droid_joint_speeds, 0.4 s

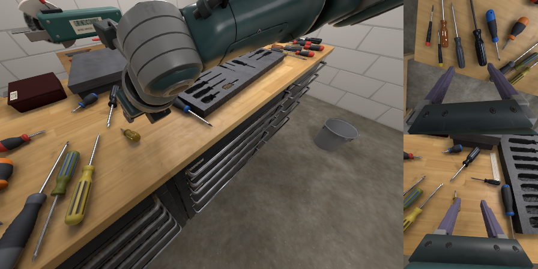R joints 53 35 -88 103 11 -69 -96, 439 -116 74, 70 1 -72, 1 -100 1, 48. L joints 54 53 -53 86 68 -91 -130, 388 298 124, 8 -3 -100, 42 -91 6, 80. Torso joints 741. Camera 157 -53 283, 48 -44 -76, -68 -74 0

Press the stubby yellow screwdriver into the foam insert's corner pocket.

[0.06, -0.08, -0.08, -0.09, 0.05, 0.32, -0.25, 0.40, 0.00, 0.00, 0.00, 0.00, 0.00, 0.00, 0.00, 0.00, 0.000]
